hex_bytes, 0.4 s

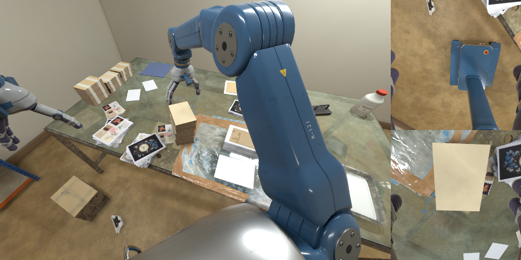R -48 422 541, -1 100 2, -91 0 -42, 123, tips 0 -71 146, 12 69 147, -12 69 147. L -406 321 247, 0 100 0, 90 0 43, 126, tips 0 75 145, 12 -74 147, -12 -74 147. Camera 768, 1 78 63, 100 -1 0

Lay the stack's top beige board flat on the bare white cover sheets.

87F845AB57E15E497D25980088A82A800795819800795819809800800800800800000800800800800800800800800800
